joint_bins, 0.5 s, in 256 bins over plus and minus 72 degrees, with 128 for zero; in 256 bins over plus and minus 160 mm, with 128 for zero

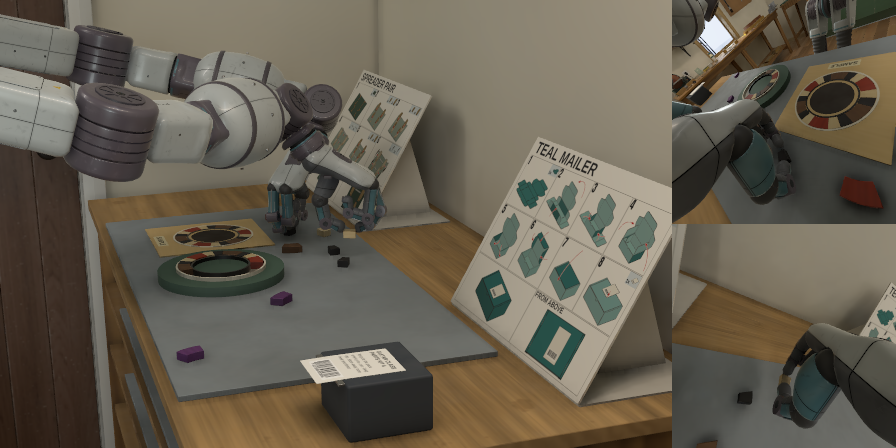R joints 82 1 -84 59 36 -74 76, 853 168 952, 0 1 -100, 98 -20 0, 6, tips 25 37 134, 27 74 136, 9 54 83. L joints 83 37 -86 44 118 -91 -117, 756 362 907, 0 1 -100, 50 87 1, 14, tips 24 -34 133, 26 -82 135, 9 -54 92. Torso joints 554. Base. Camera 610 -1756 1506, 11 96 -27, 99 -12 -2

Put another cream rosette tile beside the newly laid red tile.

121 148 128 173 130 106 146 0 127 129 128 128 128 128 128 129 127 128 127 128 127 128 128 127 30 128 128 128 128 128 128 128 128 128 128 128 128 128
